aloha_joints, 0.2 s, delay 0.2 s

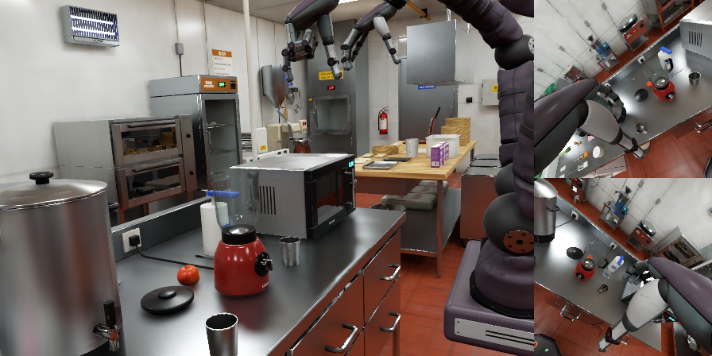R joints -51 1 8 80 -41 92 48, 409 -62 635, 0 0 -100, 100 0 0, 114, tips 15 -24 137, 21 109 141, 4 109 141, -13 110 136, -28 111 118. L joints 3 -16 22 87 -21 77 13, 421 280 597, 1 -2 -100, -100 0 -1, 58, tips 15 8 142, 15 -94 141, 7 -35 80, -9 -32 70, -22 -32 62. Torso joints 527. Camera 65 1056 537, 52 -84 -17, -86 -51 -6
[0.045, -0.282, 0.386, 1.515, -0.374, 1.346, 0.225, 0.50, 0.015, 0.008, 0.142, 0.015, -0.094, 0.141, 0.007, -0.035, 0.080, -0.009, -0.032, 0.070, -0.022, -0.032, 0.062, -0.882, 0.018, 0.146, 1.404, -0.720, 1.607, 0.840, 1.00, 0.015, -0.024, 0.137, 0.021, 0.109, 0.141, 0.004, 0.109, 0.141, -0.013, 0.110, 0.136, -0.028, 0.111, 0.118, 0.527]

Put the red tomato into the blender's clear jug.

[0.055, -0.118, 0.405, 1.556, -0.401, 1.092, 0.326, 0.22, 0.016, -0.007, 0.140, 0.016, -0.076, 0.138, 0.006, -0.035, 0.077, -0.009, -0.033, 0.068, -0.022, -0.032, 0.061, -0.882, 0.018, 0.146, 1.403, -0.719, 1.607, 0.839, 1.00, 0.015, -0.024, 0.137, 0.021, 0.109, 0.141, 0.004, 0.109, 0.141, -0.013, 0.110, 0.136, -0.028, 0.111, 0.118, 0.527]
